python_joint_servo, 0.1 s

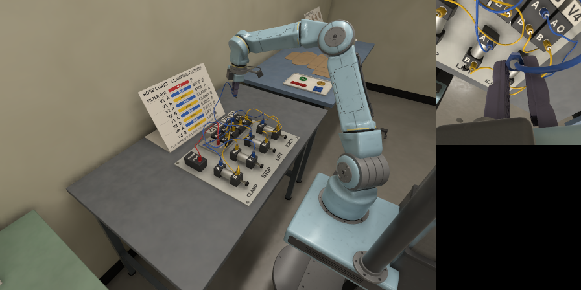R joints 43 37 50 83 -49 82 -66, 603 -113 262, 7 6 -100, 78 -63 2, 14. Torso joints 510. Base. Camera 111 682 747, 46 -61 -64, -81 -59 -1
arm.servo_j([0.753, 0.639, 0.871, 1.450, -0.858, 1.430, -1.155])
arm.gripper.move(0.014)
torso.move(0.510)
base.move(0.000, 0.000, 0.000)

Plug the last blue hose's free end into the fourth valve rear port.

arm.servo_j([0.881, 0.749, 0.949, 1.388, -0.804, 1.382, -1.452])
arm.gripper.move(0.000)
